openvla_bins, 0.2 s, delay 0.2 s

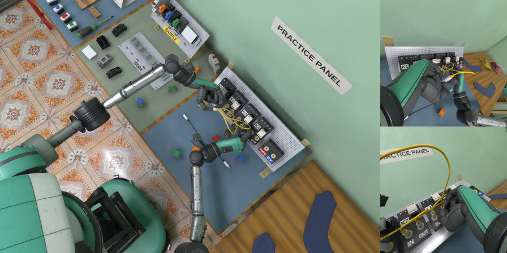R 203 -6 1036, 51 -71 49, 81 19 -55, 0, tips 18 35 106, 19 55 108, 7 45 63, -10 43 57, -22 42 51. L 85 -53 969, 24 95 20, -90 29 -33, 0, tips 19 -36 106, 19 -56 107, 6 -45 63, -10 -43 56, -22 -41 51. Base. Camera 1125, 0 -30 -95

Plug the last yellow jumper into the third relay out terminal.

128 128 128 128 128 128 0 128 128 128 128 128 128 128 128 128 128 128 128 128 128 128 128 128 128 128 128 128 1 128 128 128 128 128 128 128 128 128 128 128 128 128 128 128 128 128 128
